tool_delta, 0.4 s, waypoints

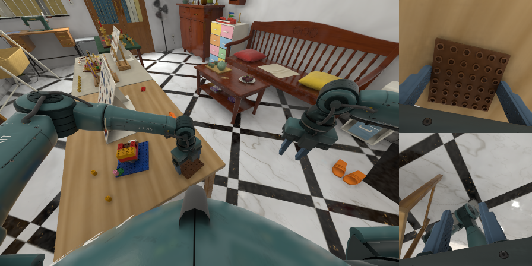R 299 362 256, 0 100 -1, 91 0 -43, 39. L -46 493 298, 1 100 1, 71 -1 70, 95. Base. Head -1 46. Camera 507, 0 72 69, 100 0 0

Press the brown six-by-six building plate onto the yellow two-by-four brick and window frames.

L501499487500500501490 B500500500
